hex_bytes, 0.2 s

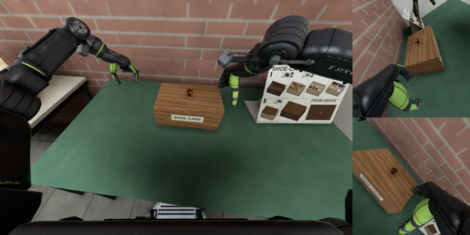R 193 276 363, 7 100 -1, -14 2 99, 96, tips 15 -11 123, 21 104 125, 4 104 126, -13 105 122, -27 100 104. L -234 306 501, 0 100 0, -94 0 -33, 60, tips 15 -9 124, 23 -84 125, 7 -84 125, -10 -40 66, -21 -39 60. Base. Head 0 49. Camera 528, 0 75 66, 100 0 0

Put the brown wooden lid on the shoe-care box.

6C96A17E87DE82E8C400080C7FD7FB80080080080081880180080D8008008008008037FA7FF800800800609800800800800800800800800800800800800800800800800800800800800
